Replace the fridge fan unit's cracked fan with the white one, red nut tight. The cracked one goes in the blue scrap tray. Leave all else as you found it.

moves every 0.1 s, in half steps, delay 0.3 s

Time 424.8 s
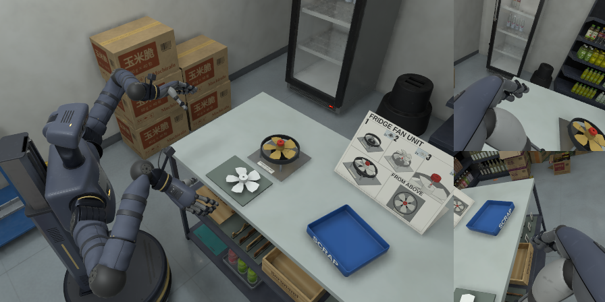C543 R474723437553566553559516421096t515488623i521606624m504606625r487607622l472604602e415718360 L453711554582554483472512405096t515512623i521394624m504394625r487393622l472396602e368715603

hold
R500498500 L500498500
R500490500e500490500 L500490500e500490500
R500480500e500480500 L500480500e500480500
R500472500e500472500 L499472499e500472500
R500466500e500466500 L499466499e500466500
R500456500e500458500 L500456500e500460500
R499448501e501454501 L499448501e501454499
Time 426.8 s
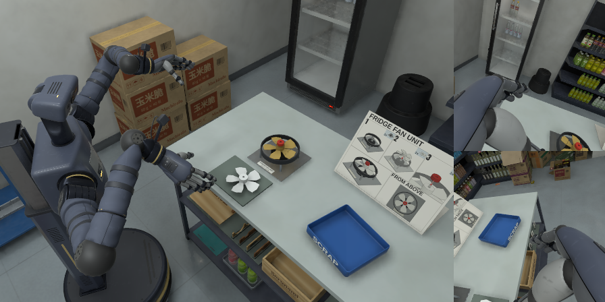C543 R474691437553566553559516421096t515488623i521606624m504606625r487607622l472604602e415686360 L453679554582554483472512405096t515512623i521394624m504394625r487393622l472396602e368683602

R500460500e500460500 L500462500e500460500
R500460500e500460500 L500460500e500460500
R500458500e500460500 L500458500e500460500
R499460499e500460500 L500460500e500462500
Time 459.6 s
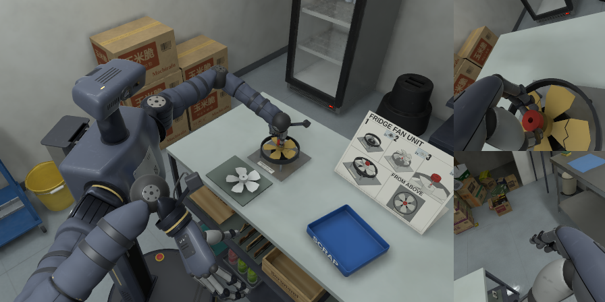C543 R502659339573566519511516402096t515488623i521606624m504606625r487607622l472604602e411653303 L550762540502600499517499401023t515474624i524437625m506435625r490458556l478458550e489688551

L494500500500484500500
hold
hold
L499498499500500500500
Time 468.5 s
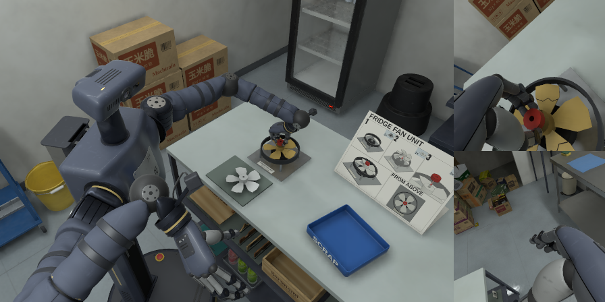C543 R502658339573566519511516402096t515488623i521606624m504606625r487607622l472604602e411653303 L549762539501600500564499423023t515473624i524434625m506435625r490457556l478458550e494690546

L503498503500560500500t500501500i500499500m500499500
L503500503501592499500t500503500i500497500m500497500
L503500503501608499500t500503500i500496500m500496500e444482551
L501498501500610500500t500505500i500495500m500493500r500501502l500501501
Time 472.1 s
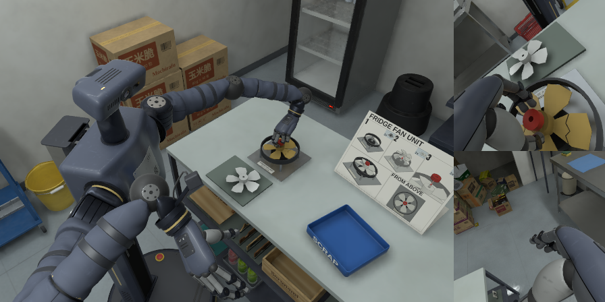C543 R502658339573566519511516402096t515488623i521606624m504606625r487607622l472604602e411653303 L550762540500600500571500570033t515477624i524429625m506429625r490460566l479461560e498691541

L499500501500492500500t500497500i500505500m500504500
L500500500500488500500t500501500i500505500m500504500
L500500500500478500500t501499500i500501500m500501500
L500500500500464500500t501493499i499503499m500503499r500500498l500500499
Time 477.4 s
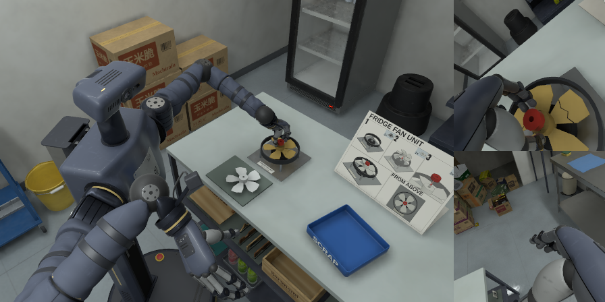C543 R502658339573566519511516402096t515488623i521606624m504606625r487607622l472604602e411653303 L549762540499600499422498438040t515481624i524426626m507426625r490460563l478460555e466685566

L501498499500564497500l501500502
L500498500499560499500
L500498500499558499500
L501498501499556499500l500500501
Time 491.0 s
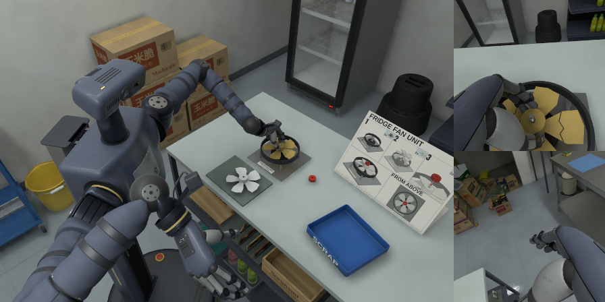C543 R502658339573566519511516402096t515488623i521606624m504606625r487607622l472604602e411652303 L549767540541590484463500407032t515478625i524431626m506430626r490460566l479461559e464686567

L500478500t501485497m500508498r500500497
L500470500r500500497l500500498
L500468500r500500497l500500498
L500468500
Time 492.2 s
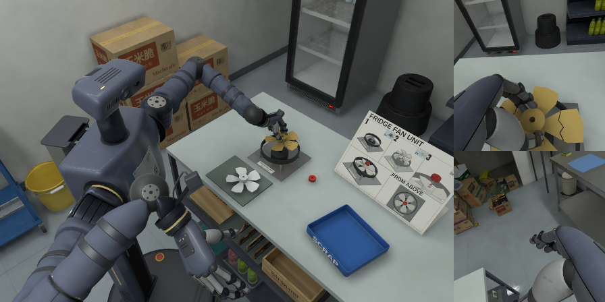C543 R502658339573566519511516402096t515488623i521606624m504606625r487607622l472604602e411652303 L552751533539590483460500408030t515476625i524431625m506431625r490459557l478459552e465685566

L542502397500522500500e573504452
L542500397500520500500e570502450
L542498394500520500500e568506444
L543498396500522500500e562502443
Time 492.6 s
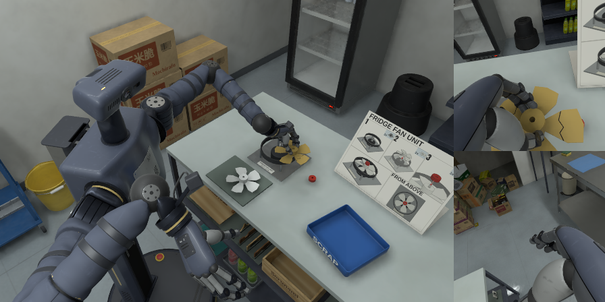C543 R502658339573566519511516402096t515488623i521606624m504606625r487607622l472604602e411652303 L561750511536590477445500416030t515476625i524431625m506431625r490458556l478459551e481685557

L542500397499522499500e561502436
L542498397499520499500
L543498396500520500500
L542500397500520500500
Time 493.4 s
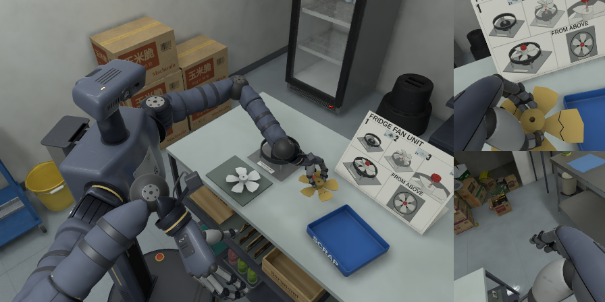C543 R502658339573566519511516402096t515488623i521606624m504606625r487607622l472604602e411652303 L579750468527591468423500436030t515476625i524431625m506431625r490458556l478459551e504687533

L543512399499524499500e525516415
L538530408499520499500e518524416
L530558424500512500500e511536414
L524568443501508499500
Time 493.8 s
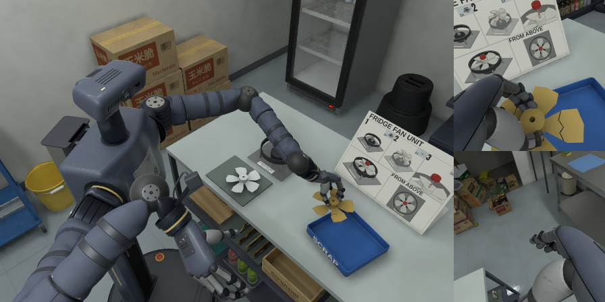C543 R502658339573566519511516402096t515488623i521606624m504606625r487607622l472604602e411652303 L589751442521591463413500451030t515476625i524431625m506431625r490458556l478459551e513689511

L517564463500506497500
L508542482
L502518496
L501502501500500500500
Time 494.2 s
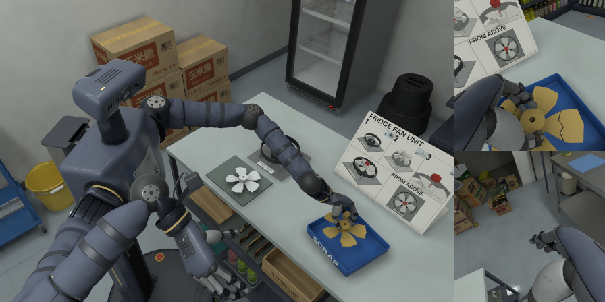C543 R502658339573566519511516402096t515488623i521606624m504606625r487607622l472604602e411652303 L595763427517591461408500460030t515476625i524431625m506431625r490458556l478459551e515697494

hold
hold
L505510514
L511520527
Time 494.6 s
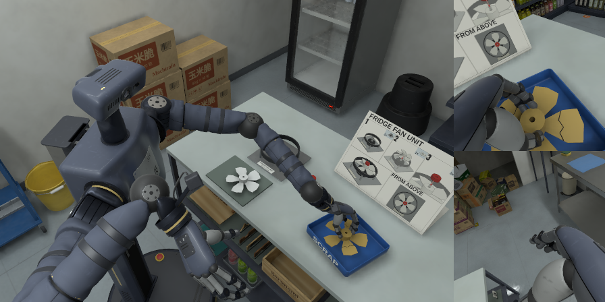C543 R502658339573566519511516402096t515488623i521606624m504606625r487607622l472604602e411652303 L596767425517591461408500461030t515476625i524431625m506431625r490458556l478459551e514699493

L513530529
L510534520
L507540510
L501542501
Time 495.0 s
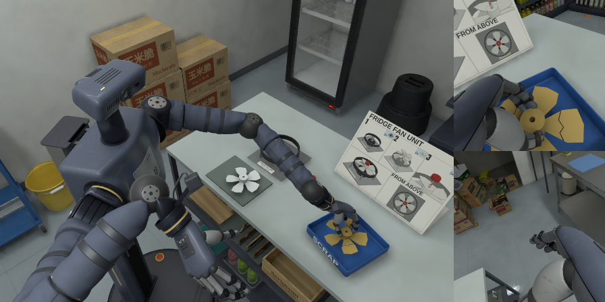C543 R502658339573566519511516402096t515488623i521606624m504606625r487607622l472604602e411652303 L597769429517591461408500461030t515476625i524431625m506431625r490458556l478459551e514701494

L500534500e496514484
L499524501
L500510500
hold
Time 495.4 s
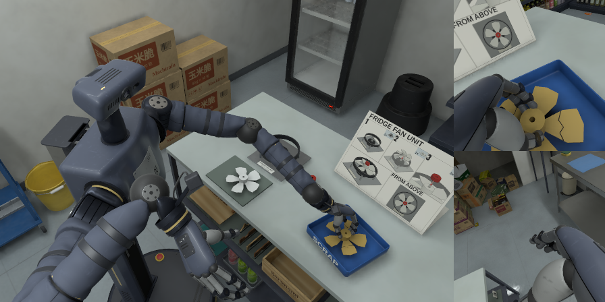C543 R502658339573566519511516402096t515488623i521606624m504606625r487607622l472604602e411652303 L598778431517591461408500461030t515476625i524431625m506431625r490458556l478459551e513706491

hold
hold
Lt500492499i500503500m500504499
L501498501t500501500i500500501m500501500
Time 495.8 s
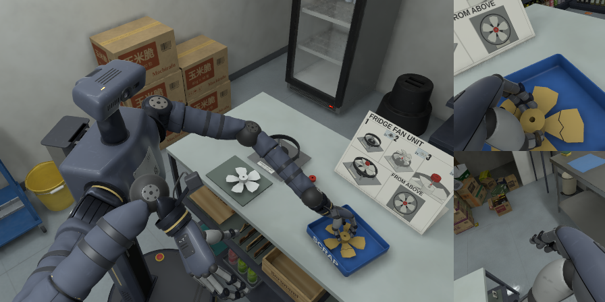C543 R502658339573566519511516402096t515488623i521606624m504606625r487607622l472604602e411652303 L599780431517591461408500461030t515476625i524432625m506431625r490458556l478459551e512706490

L501496501t500501500i500498500m500498500
L500492500t500502500i500497500m500497500
L499482501t500503500i500496500m500496500
L499470501t500507500i500493500m500493500r500501502l500501502
L499454501t500507500i500493500m500493500r501503503l500501504
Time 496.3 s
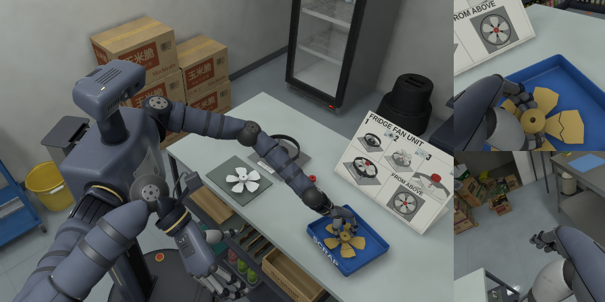C543 R502658339573566519511516402096t515488623i521606624m504606625r487607622l472604602e411652303 L599780431517591461408500461035t515479625i524429626m506429626r490458556l478459551e513706490

L491440505r500501506l500501503
L466442525500506500500r500501504l501501505e502456574
L437458549500512500500r500500503l501501504e492458607
L419478566500516500500r500500502l501501504e479470619
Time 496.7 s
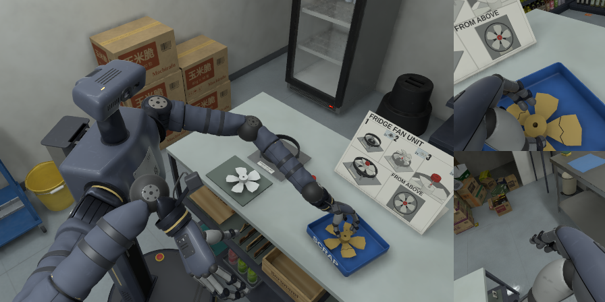C543 R502658339573566519511516402096t515488623i521606624m504606625r487607622l472604602e411652303 L598770431517591461408501461049t515485625i524422626m506421626r490460560l478460554e514701496

L412490569499516501500r500500502e468480616
L409496569500516503500r500500502e461486606
L410496568501518501500r500500502e453486603
L409498567501518501500r500500502e446488598
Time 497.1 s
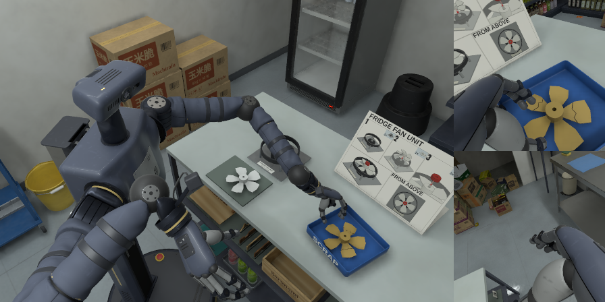C543 R502658339573566519511516402096t515488623i521606624m504606625r487607622l472604602e411652303 L584764442515590460405501468050t515486625i524421626m506421626r490460563l479461559e512695513

L410498568499516501500e440486592
L410496568499516501500
L409498569501518501500
L410498568501518501500
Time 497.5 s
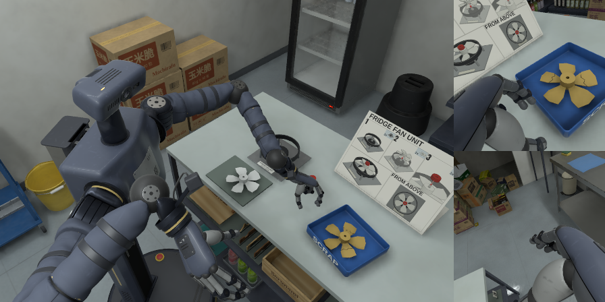C543 R502658339573566519511516402096t515488623i521606624m504606625r487607622l472604602e411652303 L563763458509591459402501481050t515486625i524421626m506421626r490460566l479461559e499691540

L410498568500516503500
L410498568500516503500
L410496568500518500500
L410496568500518500500
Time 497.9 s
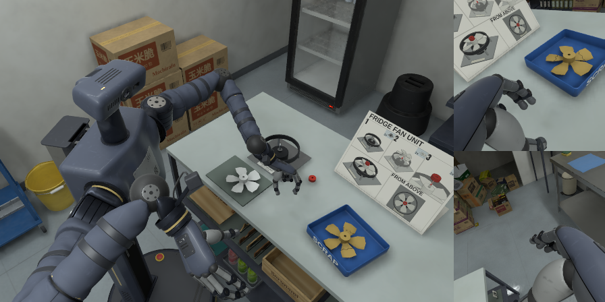C543 R502658339573566519511516402096t515488623i521606624m504606625r487607622l472604602e411652303 L543762473504591458400501493050t515486625i524421626m506421626r490460566l479461559e481689557

L410498568501516501500
L413504565500516503500
L418510561499516501500e394480523
L432520551500512500500e417484516
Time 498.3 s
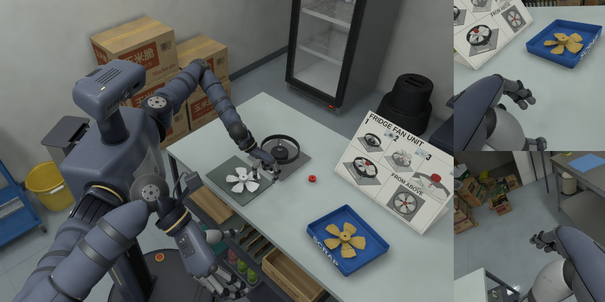C543 R502658339573566519511516402096t515488623i521606624m504606625r487607622l472604602e411652303 L524761487499591459400501505050t515486625i524421626m506421626r490460566l479461559e458685569

L450526537500508500500e447490507
L472518520e476494503
Le493498498
L500502500501502501500
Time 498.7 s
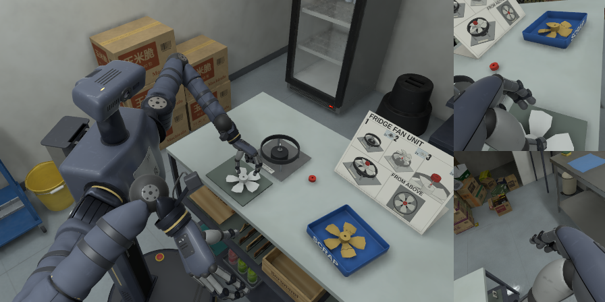C543 R502658339573566519511516402096t515488623i521606624m504606625r487607622l472604602e411652303 L509764498495591459401501514050t515486625i524421626m506421626r490460566l479461559e440681573

hold
L500500500500500500500
hold
hold
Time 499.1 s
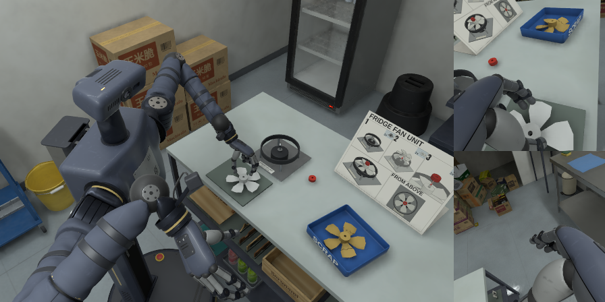C543 R502658339573566519511516402096t515488623i521606624m504606625r487607622l472604602e411652303 L507765499494591459401500516050t515486625i524421626m506421626r490460566l479461559e439681573

L501516507
L502530514
L502536514499500501500
L501536513
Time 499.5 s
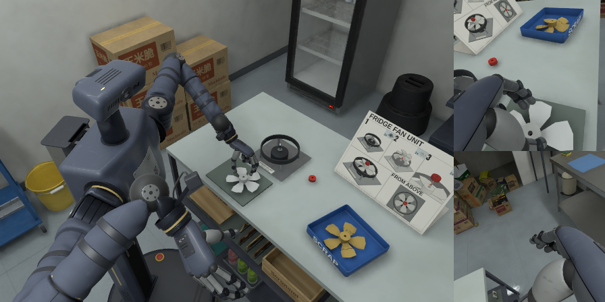C543 R502658339573566519511516402096t515488623i521606624m504606625r487607622l472604602e411652303 L507766500494591459401501515050t515486625i524421626m506421626r490460566l479461559e439681573

L502538509
L501534504
L500520500
L499508501
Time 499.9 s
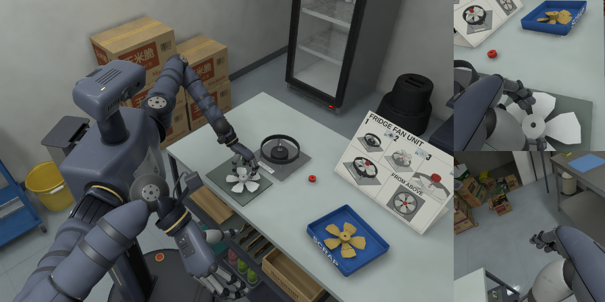C543 R502658339573566519511516402096t515488623i521606624m504606625r487607622l472604602e411652303 L508775502493591458401500515050t515486625i524421626m506421626r490460566l479461559e442684572

hold
hold
Lt500495500i499505500m500505500
Li499506500m500506500
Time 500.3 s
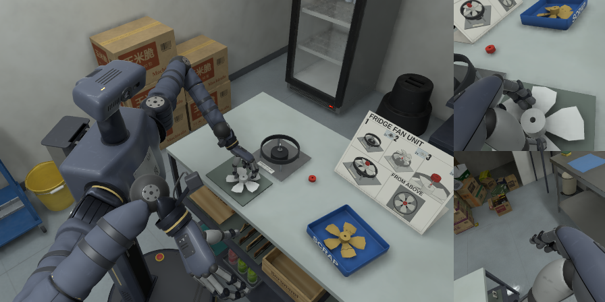C543 R502658339573566519511516402096t515488623i521606624m504606625r487607622l472604602e411652303 L508777502494591458401500515050t515486625i524421626m506421626r490460566l479461559e444685572

Lt500495500i500506500m500506500
Lt500495500i500506500m500506500
Lt500495500i500506500m500506500
Lt500495500i500506500m500506500
Lt500497500i500507500m500506500
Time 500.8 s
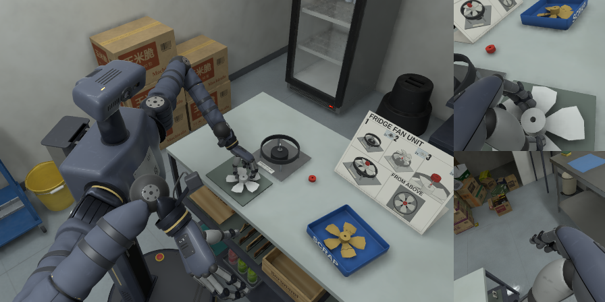C543 R502658339573566519511516402096t515488623i521606624m504606625r487607622l472604602e411652303 L508777502494591458401500515039t515481625i524428626m506427626r490460566l479461559e444685572

Lt500495499i500503499m500502499
Lt501489498i499504499m500504498r500499498l500500499
Lt501482496i499505498m500505497r500500497l501500497
L500498500i499507498m500506497
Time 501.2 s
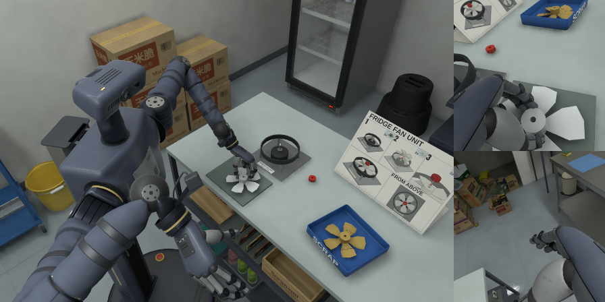C543 R502658339573566519511516402096t515488623i521606624m504606625r487607622l472604602e411652303 L508777502494591458401500515032t515479625i524433626m506432626r490460566l479461559e444685572

L500488500t501483496i499509498m500508498r500500497
L500476500r500500497l501500497
L499464499
L500450497t502484496m499508497r500500497
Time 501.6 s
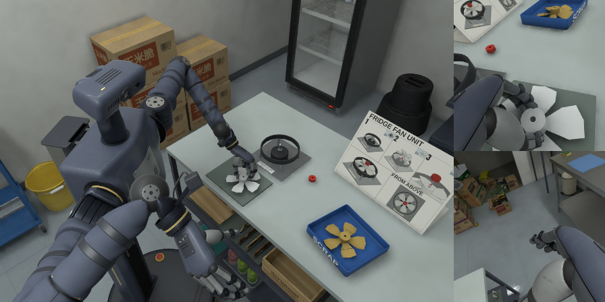C543 R502658339573566519511516402096t515488623i521606624m504606625r487607622l472604602e411652303 L508777503494591458401500515030t515477625i524433626m507432625r490460563l479461557e443684572

L500430500r500499497l500500498
L504414504
L516416515500488500500
L531428528500474500500r500499498l500499499
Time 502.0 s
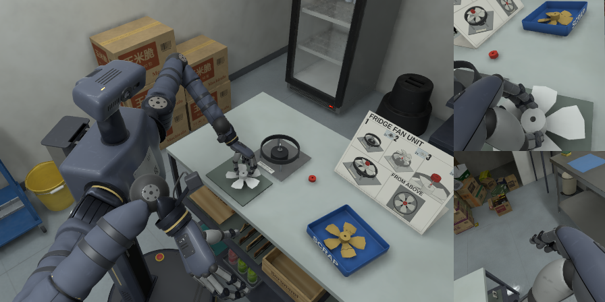C543 R502658339573566519511516402096t515488623i521606624m504606625r487607622l472604602e411652303 L508768502494591458401500515030t515477625i524433626m506432626r490460560l480461554e438678573

L545454540500456500500
L554480551500444500500
L562494557499438499500r499499499l500499499
L565498560500436500500
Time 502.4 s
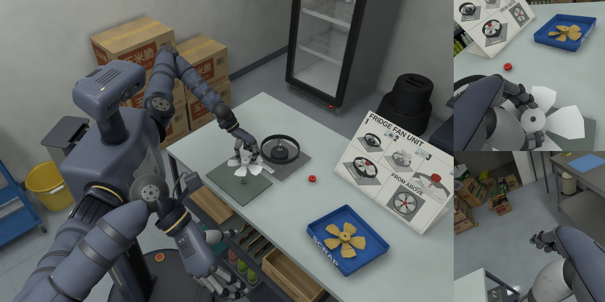C543 R502658339573566519511516402096t515488623i521606624m504606625r487607622l472604602e411652303 L513751507499591458400500502030t515477624i524433626m506433625r490459557l479460552e431674572

L567498558501434499500
L567500558501434499500
L564502555501436499500
L561504552500438500500
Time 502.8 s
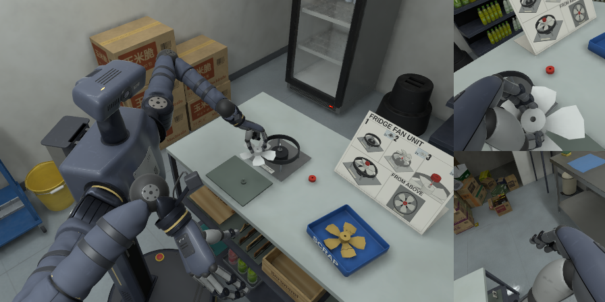C543 R502658339573566519511516402096t515488623i521606624m504606625r487607622l472604602e411652303 L526750519517591462410499457030t515477624i524433626m506433625r490458556l478459551e436680573

L559510549500442500500
L554518548501450499500
L544522536501462499500
L531520526501472501500
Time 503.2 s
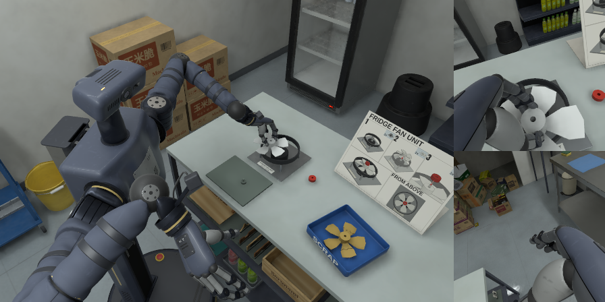C543 R502658339573566519511516402096t515488623i521606624m504606625r487607622l472604602e411652303 L540751532533591474439499421030t515477624i524433626m506433625r490458556l478459551e450683571

L515512513501484501500
hold
hold
hold
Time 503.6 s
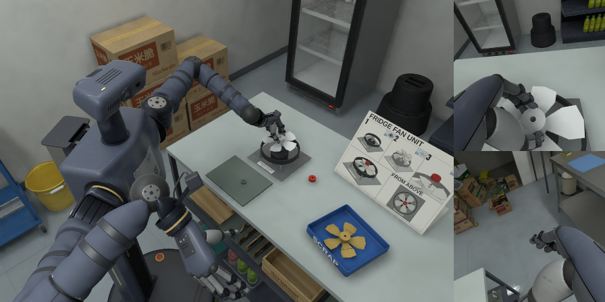C543 R502658339573566519511516402096t515488623i521606624m504606625r487607622l472604602e411652303 L549755539538591484461500408030t515477624i524433626m506433625r490458556l478459551e460685569

L500500500
L500502500501500499500
L499506501
L499506501501500499500
